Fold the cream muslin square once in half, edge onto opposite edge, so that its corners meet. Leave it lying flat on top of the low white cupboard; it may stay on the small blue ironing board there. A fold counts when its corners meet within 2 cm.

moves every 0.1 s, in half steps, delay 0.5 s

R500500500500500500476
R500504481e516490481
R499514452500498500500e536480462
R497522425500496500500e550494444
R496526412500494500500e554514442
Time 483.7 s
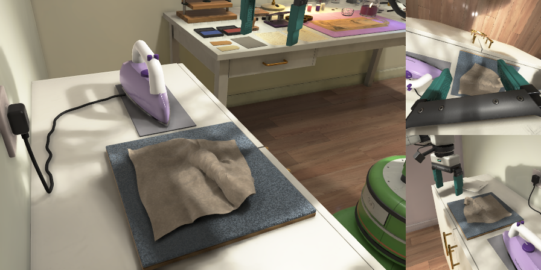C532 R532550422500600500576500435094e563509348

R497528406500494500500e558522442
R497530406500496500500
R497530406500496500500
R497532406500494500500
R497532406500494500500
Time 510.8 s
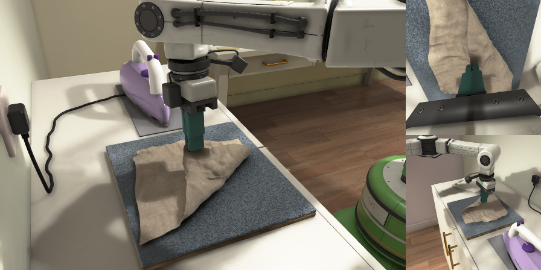C532 R496589382507599485542483411001e562524349

R513504518495516499500
R506502506
hold
hold
hold
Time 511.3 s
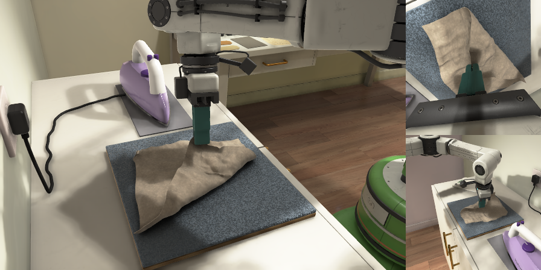C532 R501592390503596471512471405001e559522352

hold
R507502508493510500500
R514508515488520500500
R521512523487528501500
R522514524485532502500e490486515
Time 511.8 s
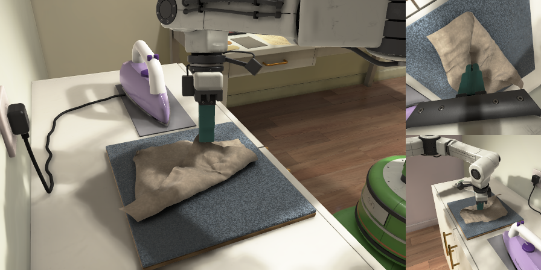C532 R502592391502595470508470405001e559522352

R524514528482536501500
R524512528483536503500
R524514525486536504500
R525514522486534504500
R524512521486532504500
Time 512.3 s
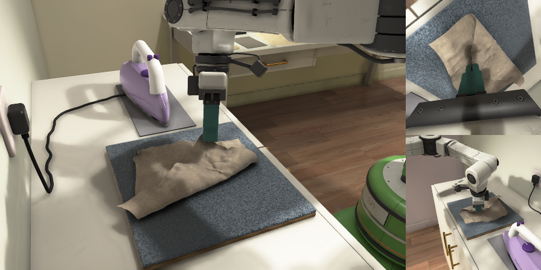C532 R505594395497593462494462408001e557520355

R520510518489528504500
R513504511495516503500
hold
R500500500
hold
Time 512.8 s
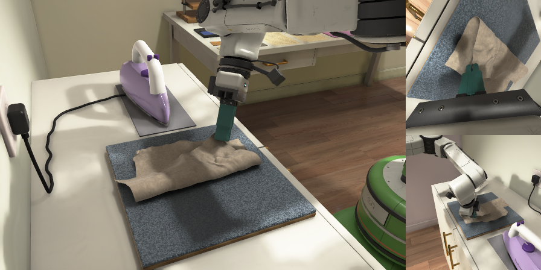C532 R511598401480586453467449420001e555518359

hold
R508500502
R515502502e498496504
R518502503
R516500504
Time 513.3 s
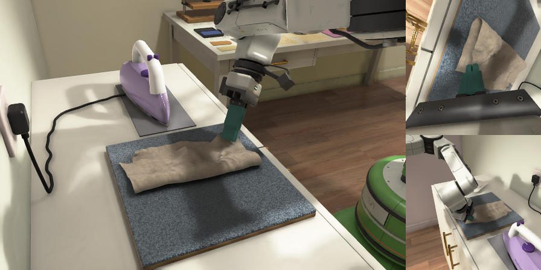C532 R513599403474584452461446426001e554518359

R513500502
R505500501
hold
hold
hold
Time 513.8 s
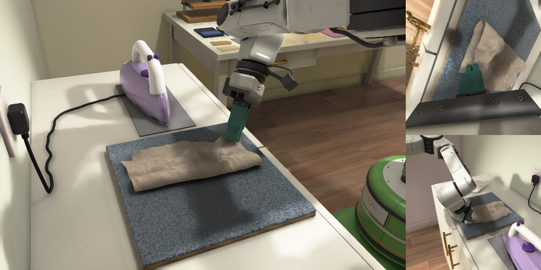C532 R516599404474584452461446426001e554518359

R505502501
R510504501
R510502501
hold
R500498500499502498500
hold
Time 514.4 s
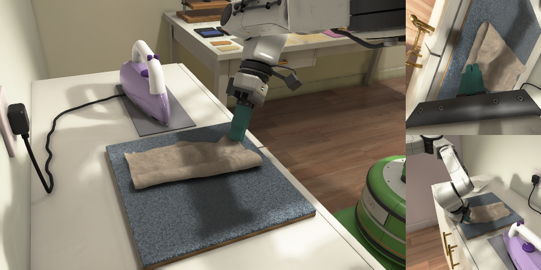C532 R517600404474584452461446426001e554518359

R500500500
R500500500500500500515
hold
hold
hold
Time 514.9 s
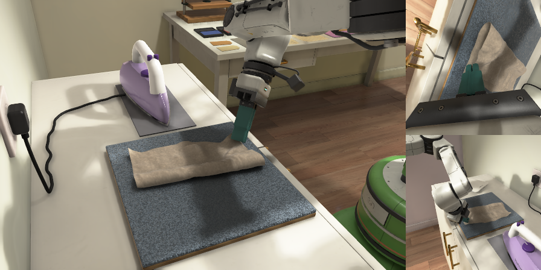C532 R519600404474584452460446426001e554518359

hold
hold
hold
hold
R502496503
R505488509502500499500
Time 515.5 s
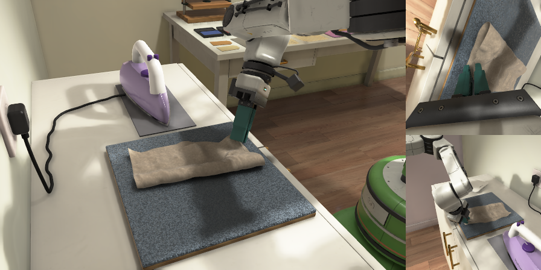C532 R519600404474584452460446426016e554518359

R509478515505500497500
R512470521508500498500
R512458521511496496540
R509444518515490493540e509474488
R504432514517486490540e513466483
R499424510518484491540
R495424503516482492540
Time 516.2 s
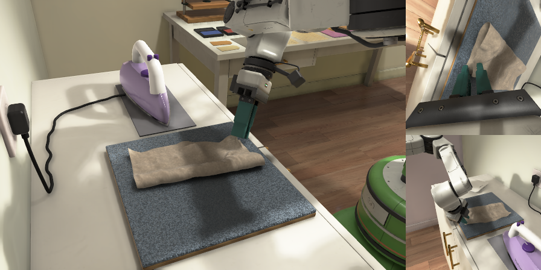C532 R520597407475585454459448425016e555517359

R492428498515484493540
R490440495513486495540
R490452492510488497540
R493468492506492499536
R496484498
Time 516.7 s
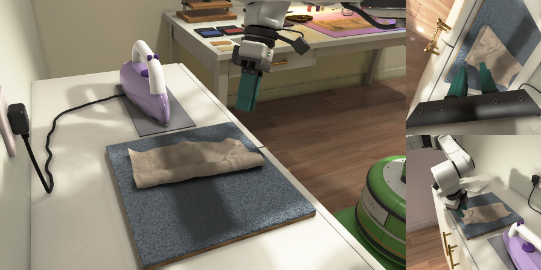C532 R521580410485593465465462414036e558510354

R498496501502500499500
Re499494503
hold
hold
R482504497500488504460
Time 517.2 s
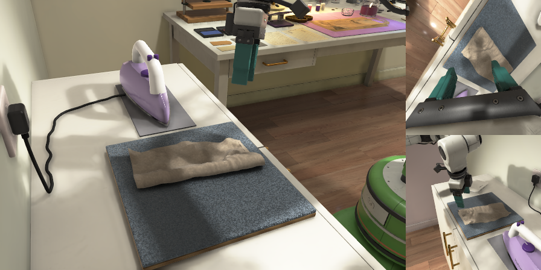C532 R519568409492596473473471408081e561507351

R459508494502474508460
R447512492503468510460
R444512492503466510500
R444510492503466512460
R442510493503466512460
